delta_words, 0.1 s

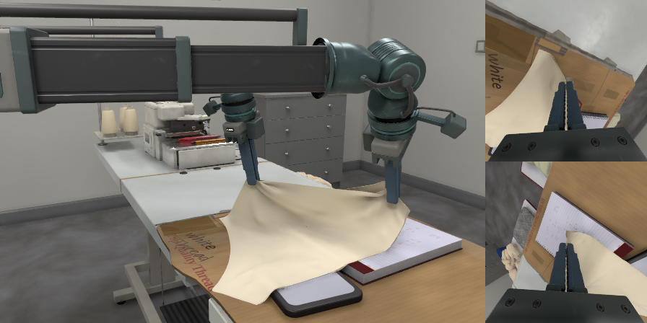R 255 219 646, 24 88 41, -52 47 -71, 2. L 21 239 815, 18 97 19, 56 -26 79, 3. Camera 335, 0 24 97, 100 0 0

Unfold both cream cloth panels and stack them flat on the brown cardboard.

R down 28 tipaway 0 close 2 L down 28 away 1 tipaway 0 close 3
